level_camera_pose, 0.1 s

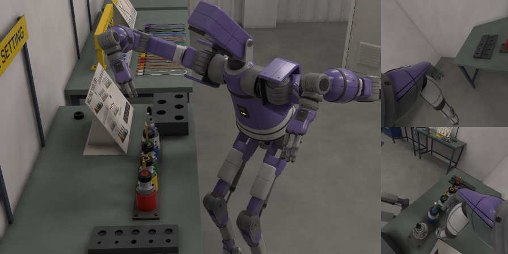R -249 897 1842, 21 94 27, 27 21 -94, 50, tips 15 15 124, 24 79 125, 6 79 125, -10 40 66. L 322 895 1392, 0 100 0, 55 0 83, 96, tips 15 12 123, 21 -106 124, 4 -106 125, -13 -107 122. Base. Camera 1217, -1 50 86, 100 1 0
R438724710521594527527521406050t500500500i500500500m500500500r500500500 L581724598500600500555500583096t500500500i500500500m500500500r500500500 B500500500

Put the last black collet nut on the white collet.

R430722718523594524502525403050
